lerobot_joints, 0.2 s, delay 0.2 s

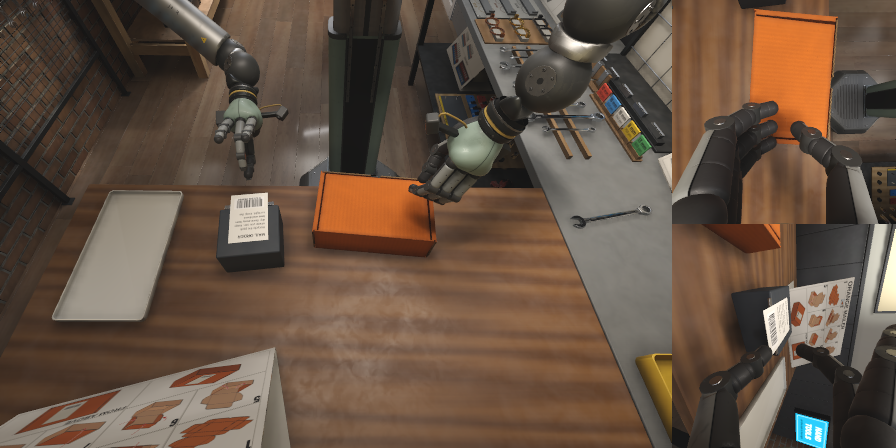R joints 40 73 -105 129 60 -33 45, 507 -282 114, 95 10 -30, 30 3 95, 26, tips 0 -23 145, 23 102 130, 0 21 147, -23 102 129. L joints 91 31 -92 84 -71 17 141, 589 67 168, -4 -41 -91, -100 9 0, 14, tips 0 17 145, 23 -15 147, 0 -15 147, -23 -15 147. Torso joints 787. Base. Camera 943 -104 612, -52 2 -86, 0 100 2
{"right_j1.pos": 39.9, "right_j2.pos": 72.5, "right_j3.pos": -104.6, "right_j4.pos": 129.5, "right_j5.pos": 60.2, "right_j6.pos": -32.8, "right_j7.pos": 44.9, "right_grip.pos": 21, "right_thumb_x.pos": 0.0, "right_thumb_y.pos": -22.6, "right_thumb_z.pos": 145.1, "right_index_x.pos": 23.0, "right_index_y.pos": 101.8, "right_index_z.pos": 130.0, "right_middle_x.pos": 0.0, "right_middle_y.pos": 21.2, "right_middle_z.pos": 146.7, "right_ring_x.pos": -23.0, "right_ring_y.pos": 102.3, "right_ring_z.pos": 129.3, "left_j1.pos": 91.4, "left_j2.pos": 31.0, "left_j3.pos": -91.6, "left_j4.pos": 84.1, "left_j5.pos": -70.6, "left_j6.pos": 17.0, "left_j7.pos": 140.7, "left_grip.pos": 11, "left_thumb_x.pos": 0.0, "left_thumb_y.pos": 16.6, "left_thumb_z.pos": 145.2, "left_index_x.pos": 23.0, "left_index_y.pos": -15.4, "left_index_z.pos": 146.6, "left_middle_x.pos": 0.0, "left_middle_y.pos": -14.9, "left_middle_z.pos": 146.6, "left_ring_x.pos": -23.0, "left_ring_y.pos": -14.9, "left_ring_z.pos": 146.8, "t1.pos": 786.8, "forward.pos": 0.0, "left.pos": 0.0, "turn_left.pos": 0.0}

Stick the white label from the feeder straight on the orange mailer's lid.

{"right_j1.pos": 35.8, "right_j2.pos": 63.6, "right_j3.pos": -104.0, "right_j4.pos": 116.2, "right_j5.pos": 67.8, "right_j6.pos": -24.4, "right_j7.pos": 45.5, "right_grip.pos": 20, "right_thumb_x.pos": 0.0, "right_thumb_y.pos": -22.5, "right_thumb_z.pos": 145.2, "right_index_x.pos": 23.0, "right_index_y.pos": 103.5, "right_index_z.pos": 129.1, "right_middle_x.pos": 0.0, "right_middle_y.pos": 20.5, "right_middle_z.pos": 146.9, "right_ring_x.pos": -23.0, "right_ring_y.pos": 102.3, "right_ring_z.pos": 129.3, "left_j1.pos": 91.4, "left_j2.pos": 31.0, "left_j3.pos": -91.6, "left_j4.pos": 84.2, "left_j5.pos": -70.6, "left_j6.pos": 17.0, "left_j7.pos": 140.7, "left_grip.pos": 11, "left_thumb_x.pos": 0.0, "left_thumb_y.pos": 16.5, "left_thumb_z.pos": 145.5, "left_index_x.pos": 23.0, "left_index_y.pos": -15.7, "left_index_z.pos": 146.8, "left_middle_x.pos": 0.0, "left_middle_y.pos": -15.2, "left_middle_z.pos": 146.8, "left_ring_x.pos": -23.0, "left_ring_y.pos": -15.3, "left_ring_z.pos": 146.9, "t1.pos": 786.9, "forward.pos": -0.1, "left.pos": 0.0, "turn_left.pos": 0.0}
